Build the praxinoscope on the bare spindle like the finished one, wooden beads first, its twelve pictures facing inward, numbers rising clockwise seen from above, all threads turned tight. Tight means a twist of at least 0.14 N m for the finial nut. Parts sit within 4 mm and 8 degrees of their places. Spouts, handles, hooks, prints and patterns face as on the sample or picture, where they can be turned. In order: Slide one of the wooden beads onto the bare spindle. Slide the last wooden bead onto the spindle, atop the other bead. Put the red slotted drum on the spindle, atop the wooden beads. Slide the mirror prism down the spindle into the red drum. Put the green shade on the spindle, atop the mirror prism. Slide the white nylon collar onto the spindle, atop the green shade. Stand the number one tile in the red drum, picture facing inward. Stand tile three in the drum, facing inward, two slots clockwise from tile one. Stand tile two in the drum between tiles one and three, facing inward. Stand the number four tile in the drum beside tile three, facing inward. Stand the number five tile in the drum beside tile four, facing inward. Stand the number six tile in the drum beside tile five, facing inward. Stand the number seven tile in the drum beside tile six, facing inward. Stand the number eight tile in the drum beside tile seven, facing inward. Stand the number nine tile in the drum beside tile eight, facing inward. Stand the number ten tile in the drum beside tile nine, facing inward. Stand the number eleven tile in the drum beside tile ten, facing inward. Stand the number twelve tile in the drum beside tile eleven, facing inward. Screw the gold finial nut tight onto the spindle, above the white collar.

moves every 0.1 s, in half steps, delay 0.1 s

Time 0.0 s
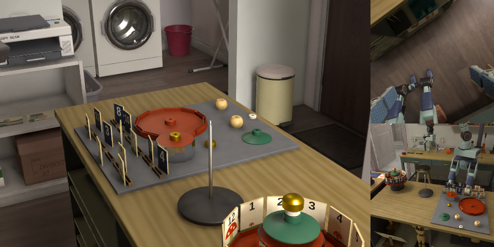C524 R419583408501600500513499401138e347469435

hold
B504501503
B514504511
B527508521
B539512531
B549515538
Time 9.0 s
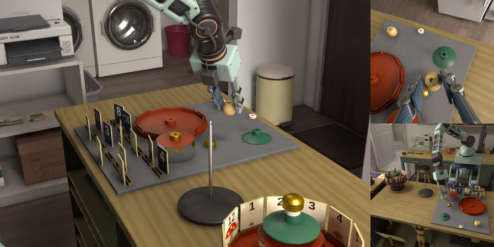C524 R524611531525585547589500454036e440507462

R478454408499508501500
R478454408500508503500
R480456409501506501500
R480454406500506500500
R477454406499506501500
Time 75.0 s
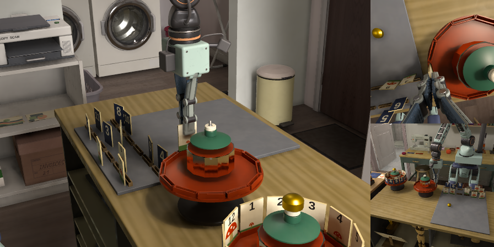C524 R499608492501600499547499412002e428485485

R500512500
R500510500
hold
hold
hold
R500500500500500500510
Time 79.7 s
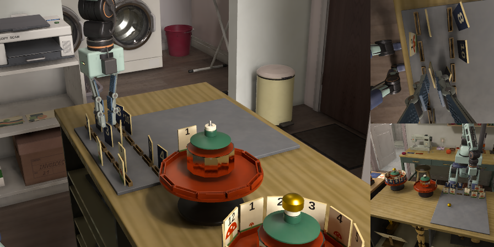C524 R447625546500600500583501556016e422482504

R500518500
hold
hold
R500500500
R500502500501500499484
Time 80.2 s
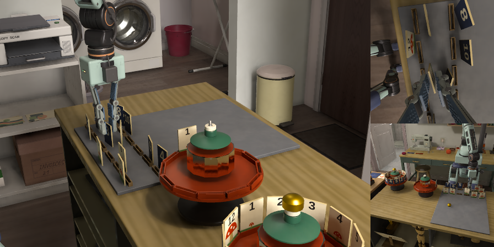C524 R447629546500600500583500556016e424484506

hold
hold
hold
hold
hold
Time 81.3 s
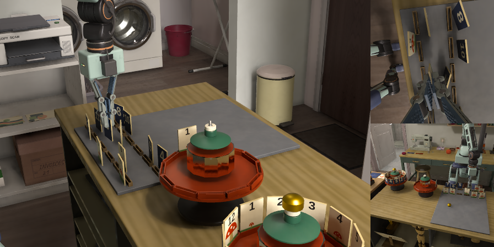C524 R448623545501600500583499556002e422482504

R524436482499520501500
R530456480501532501500
R532472478501538501500
R532476478500540500500
R532478478499540499500
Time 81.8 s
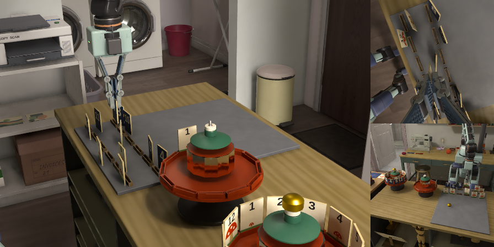C524 R455610540500600501594500534002e414476496

R530478480500538500500
R532480478500538500500
R530480477499538501500
R532480478499540499500
R532480478499538499500
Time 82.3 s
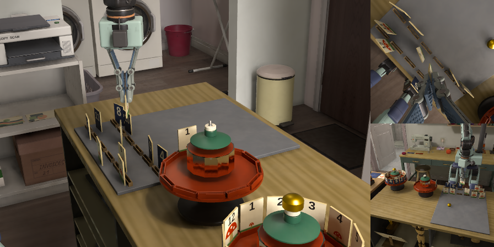C524 R463604534500600500600500498002e412474495

R530480480500538500500
R532480478500538500500
R532480478500538500500
R529482478500538500500
R532482478500540500500
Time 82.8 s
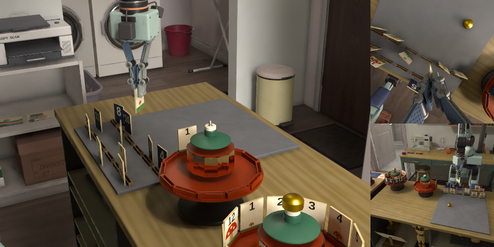C524 R472598528500600500593500462002e412474494

R533482477499538499500
R533484477499538499500
R533488477500538500500
R535490475500540500500
R533492474500538500500
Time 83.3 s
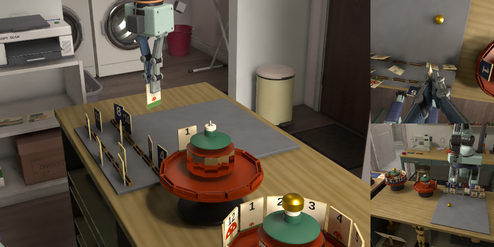C524 R481594522500600500573500431002e413475494

R533494477500538500500
R535496475499538499500
R536500474499538499500
R535504475500538500500
R535506475500538500500
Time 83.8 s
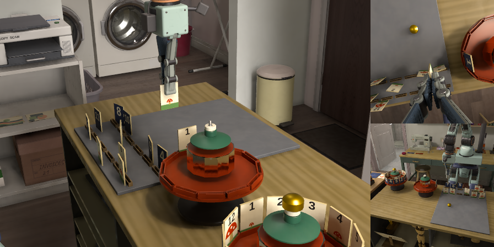C524 R490593515500600500543500410002e417477494

R535508475500538500500
R535508475500538497500
R535510475500538497500
R533512477500538500500
R533514477500540500500
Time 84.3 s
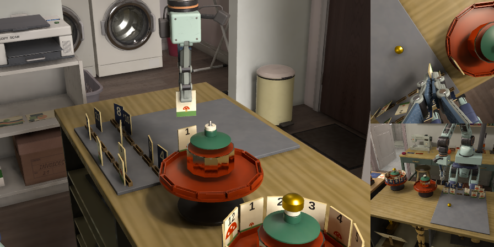C524 R499595508501600500508500400002e423481494

R533514477499538499500e526520495
R533514477499538499500e526522495
R535514475500538500500
R535514475501540499500
R535514475500540497500
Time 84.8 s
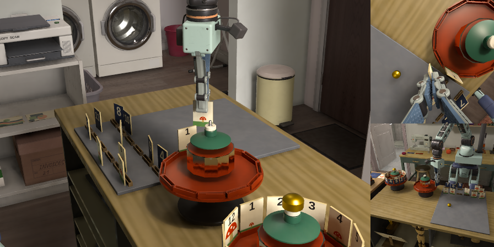C524 R509599501500600500472500404002e430488493

R536514474499536499500
R543518470500528500500
R550522463500520500500
R543518467
R530512477
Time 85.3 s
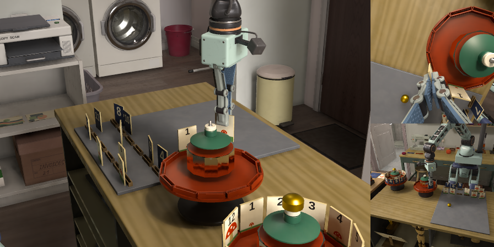C524 R520604493500600500447500415002e438497492

R516504490
R506502497
hold
hold
R500502500
R500506500
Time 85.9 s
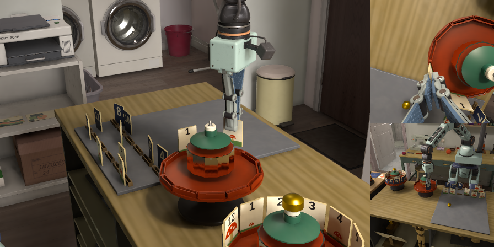C524 R523605491501600500448500415002e441501491

R499510501
R497512500
R500512500
R501512499
R500512500
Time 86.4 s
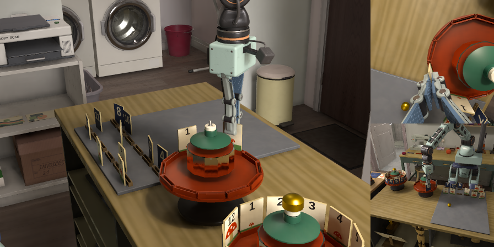C524 R523608491501600500448500415002e442502491

R500512500
R500506500
hold
hold
hold
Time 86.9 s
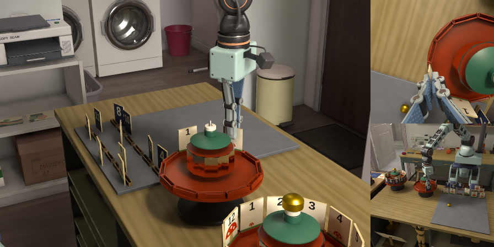C524 R523610491501600500448500415002e442503491

hold
R500500500500500500510
hold
hold
hold
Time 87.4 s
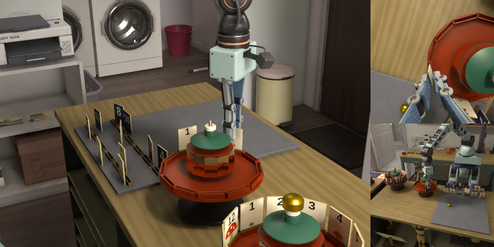C524 R523610491501600500448500415015e442503491

R497496503
R488484508
R477470514500498500500
R467454520500490500500
R460448524500482500500
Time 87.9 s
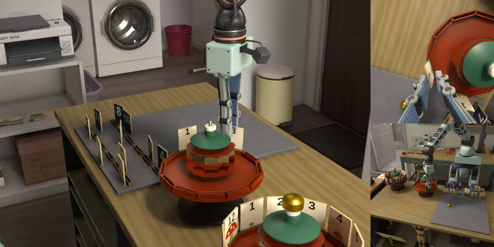C524 R520606493501600500448500415016e440499492

R461454526500472500500
R464468523499464501500
R465482525500462503500
R462490530501462501500
R460498530500462500500
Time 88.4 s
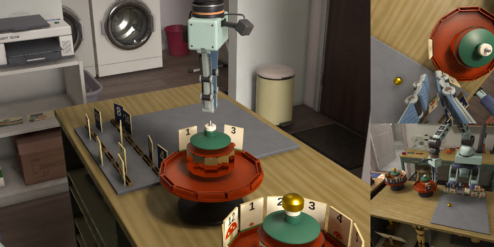C524 R510596499501600500473500404016e430488493

R460504530499462501500
R462510530500464503500
R464514532501462501500
R464516532500462500500
R462518530500462500500
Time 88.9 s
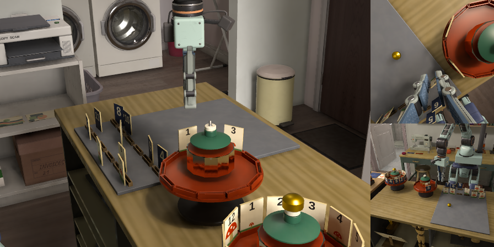C524 R500598508501600500508500400016e425483494

R465518530501464501500
R464518532501464501500
R464518529500464500500
R464518532500462500500
R462518530500462500500
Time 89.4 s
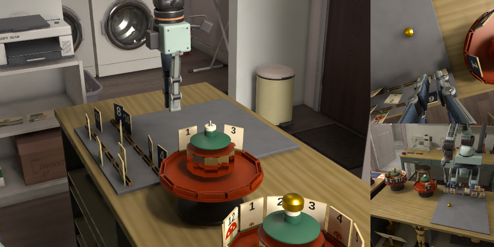C524 R490603516501600500542500409016e422481495

R464518532500462500500
R464518532501462501500
R464520532500462503500
R464520529500464500500
R464518529500462500500
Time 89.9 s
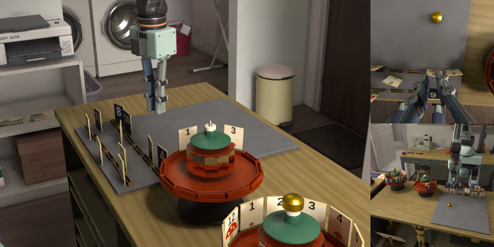C524 R480608525500600500571500430016e420480496

R464516529500462500500
R465518530500464500500
R464520532501462501500
R462518530501462501500
R464518529500464500500
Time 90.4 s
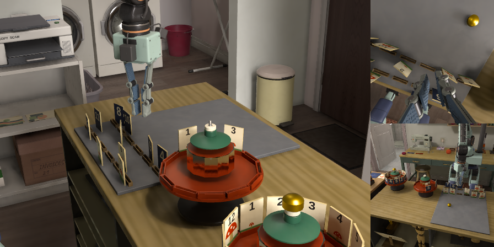C524 R470613533500600500592500460016e420480498

R465518530500464500500
R465518530500464500500
R465518530500464500500
R470516526500466500500
R474514522500472500500
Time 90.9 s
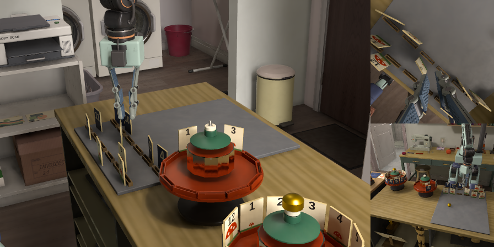C524 R461618541500600500600500493016e420480501

R480510516500480500500
R487506510500488500500
R493502504501494501500
R499500501
hold
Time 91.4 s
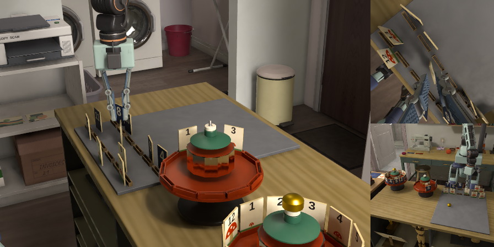C524 R456620545500600500599500510016e421481503

hold
R500514500
R501528499
R503534500
R501532501
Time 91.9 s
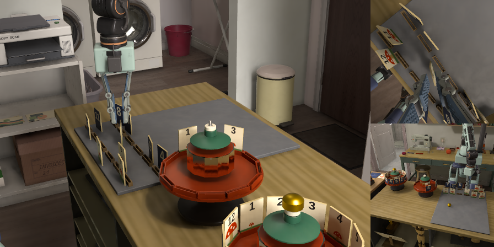C524 R456623545500600500599500510016e423483504

R499524501
R499516499
R500510500
hold
hold
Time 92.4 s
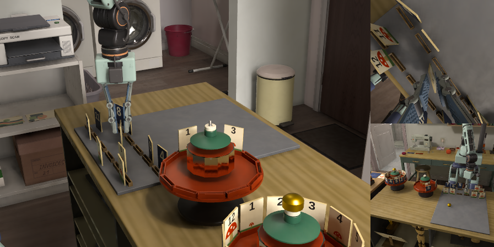C524 R456629545500600500599500510016e426486507

R500498500500500500484
R500500500
hold
hold
hold
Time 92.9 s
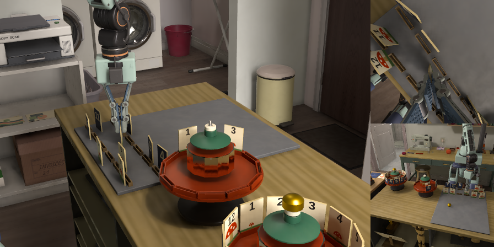C524 R456629545500600500599500510002e426486507

hold
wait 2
R500484500
R504464496
R519444479500502500500
R533436463499508501500
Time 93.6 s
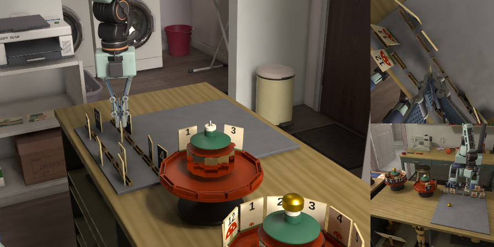C524 R457624545500600500599500510002e424484505

R538446461499520501500e483480459
R536464466500532500500
R536476468500538500500
R536480468500540500500
R536484471500540500500
